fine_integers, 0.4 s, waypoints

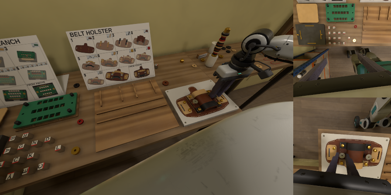R 305 -492 56, 0 0 -100, 21 98 0, 28. L 300 309 314, 0 0 -100, 0 -100 0, 128. Base. Head -25 52. Camera 138 -32 473, 56 -26 -79, -43 -90 0
30502,-49150,5554,3389,31216,-13,2801,29993,30948,31430,31411,27,17,12800,0,0,0,-4427,9055

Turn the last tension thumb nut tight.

30423,-49111,5444,3524,31198,-25,4,29993,30941,31434,31412,28,15,12800,12,1,2,-4406,9041
